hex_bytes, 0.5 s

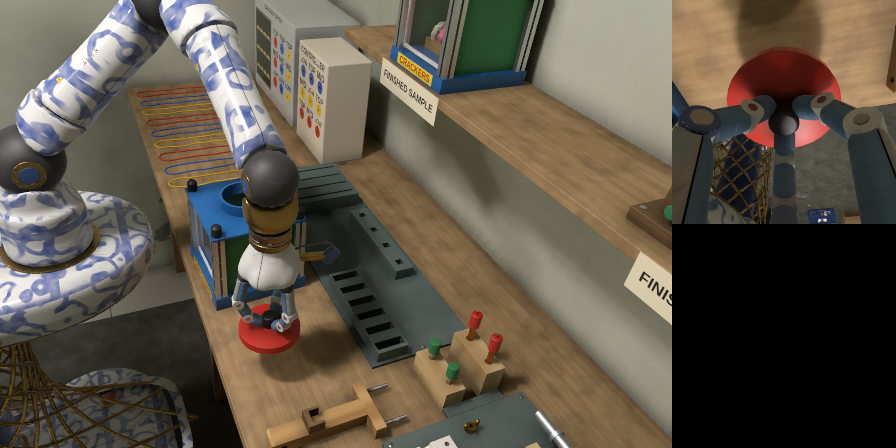R -56 635 618, 0 100 0, -30 0 -96, 17, tips 0 -16 146, 13 8 146, -15 9 146. Base. Camera 737, 4 59 81, 100 -7 0

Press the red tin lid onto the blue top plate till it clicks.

59F53234A800800800FB5800800800800800800800800800800800800
